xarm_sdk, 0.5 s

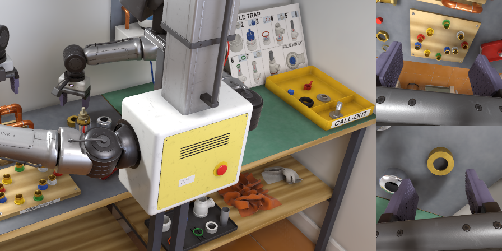R 555 61 86, 0 0 -100, 75 66 1, 68. L 430 360 277, 0 0 -100, 0 -100 0, 94. Camera -998 779 1172, 65 -51 -56, -56 -82 11
right.set_servo_cartesian([555.4, 61.2, 86.3, 179.7, 0.0, 131.1])
right.set_gripper_position(615)
left.set_servo_cartesian([430.2, 359.5, 277.3, 179.8, -0.1, 0.0])
left.set_gripper_position(850)

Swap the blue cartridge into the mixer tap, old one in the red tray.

right.set_servo_cartesian([511.8, 69.6, 154.0, 179.8, 0.1, 81.7])
left.set_servo_cartesian([430.2, 359.4, 277.0, 179.9, -0.1, 0.0])
